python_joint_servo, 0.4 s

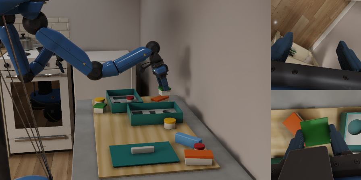R joints 24 41 74 1 -98 -2, 665 -468 126, 28 -11 -96, -37 -93 0, 55. L joints 11 9 126 0 -114 -98, 496 299 126, 35 7 -93, 93 4 35, 94. Torso joints 643. Base. Camera -540 -1752 627, 59 75 -28, 79 -62 -1
right.servo_j([0.411, 0.722, 1.283, 0.011, -1.704, -0.034])
right.gripper.move(0.055)
left.servo_j([0.197, 0.161, 2.201, -0.002, -1.994, -1.718])
left.gripper.move(0.094)
torso.move(0.643)
base.move(0.000, 0.000, 0.000)

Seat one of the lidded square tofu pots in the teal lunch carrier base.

right.servo_j([0.577, 0.694, 1.335, 0.026, -1.734, -0.098])
right.gripper.move(0.045)
